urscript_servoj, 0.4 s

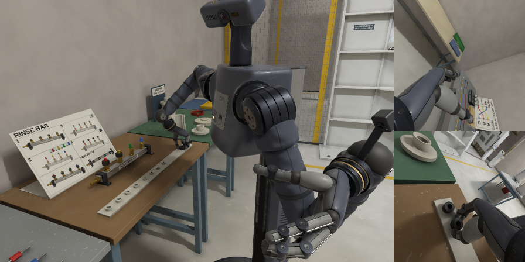R joints 69 100 -111 109 -95 86 9, 157 -537 24, 0 0 -100, -100 -1 0, 26, tips 15 24 125, 24 65 125, 6 65 125, -10 40 66, -21 39 60. L joints -16 10 104 143 88 -85 84, 221 495 362, 95 -30 5, -29 -90 33, 96, tips 15 12 123, 21 -106 124, 4 -106 125, -13 -107 122, -28 -104 102. Torso joints 734. Base. Camera 385 766 575, -22 -92 -33, -97 25 -3
servoj([1.2107, 1.7518, -1.9409, 1.9077, -1.6547, 1.5084, 0.1583]) # right
rq_move(186) # right
set_thumb([0.015, 0.024, 0.125]) # right
set_index([0.024, 0.065, 0.125]) # right
set_middle([0.006, 0.065, 0.125]) # right
set_ring([-0.010, 0.040, 0.066]) # right
set_little([-0.021, 0.039, 0.060]) # right
servoj([-0.2773, 0.1680, 1.8088, 2.4941, 1.5342, -1.4811, 1.4727]) # left
rq_move(0) # left
set_thumb([0.015, 0.012, 0.123]) # left
set_index([0.021, -0.106, 0.124]) # left
set_middle([0.004, -0.106, 0.125]) # left
set_ring([-0.013, -0.107, 0.122]) # left
set_little([-0.028, -0.104, 0.102]) # left
set_torso([0.734])
set_base([0.000, 0.000, 0.0000])

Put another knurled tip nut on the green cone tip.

servoj([1.2184, 1.7915, -1.8941, 1.9511, -1.6654, 1.5676, 0.1396]) # right
rq_move(232) # right
set_thumb([0.017, 0.046, 0.118]) # right
set_index([0.022, 0.055, 0.122]) # right
set_middle([0.005, 0.056, 0.121]) # right
set_ring([-0.010, 0.040, 0.061]) # right
set_little([-0.020, 0.039, 0.055]) # right
servoj([-0.2773, 0.1679, 1.8092, 2.4932, 1.5347, -1.4811, 1.4720]) # left
set_base([0.000, 0.000, -0.0005])
